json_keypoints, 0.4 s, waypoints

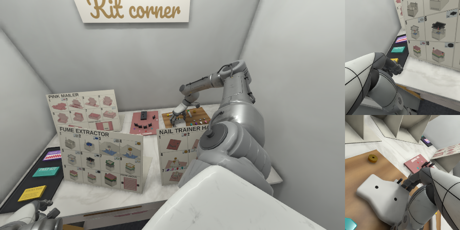R 454 -610 29, 0 0 -100, 47 88 0, 85, tips 10 0 134, 25 101 135, 7 102 135, -11 43 72. L 469 134 133, 0 0 -100, -100 0 0, 104, tips 9 10 133, 25 -112 135, 6 -113 135, -11 -113 131. Base. Head -53 41. Camera 105 -70 660, 45 -60 -66, -80 -61 0
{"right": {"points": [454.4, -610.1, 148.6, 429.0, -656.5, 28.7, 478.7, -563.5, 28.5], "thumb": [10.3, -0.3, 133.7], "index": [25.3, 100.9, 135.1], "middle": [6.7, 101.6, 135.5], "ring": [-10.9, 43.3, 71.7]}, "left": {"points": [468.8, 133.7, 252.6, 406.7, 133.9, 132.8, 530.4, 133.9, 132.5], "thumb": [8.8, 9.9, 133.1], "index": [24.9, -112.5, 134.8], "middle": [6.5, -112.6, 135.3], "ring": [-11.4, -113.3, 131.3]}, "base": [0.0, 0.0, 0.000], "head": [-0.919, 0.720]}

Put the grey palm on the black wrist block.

{"right": {"points": [454.7, -610.4, 153.2, 433.7, -648.7, 33.3, 474.5, -572.2, 33.1], "thumb": [13.5, 44.9, 128.9], "index": [24.4, 78.5, 135.3], "middle": [6.8, 81.0, 132.5], "ring": [-10.9, 43.3, 67.7]}, "left": {"points": [468.9, 133.6, 252.6, 406.8, 133.8, 132.8, 530.5, 133.8, 132.5]}, "base": [0.1, 0.0, 0.000], "head": [-0.917, 0.721]}
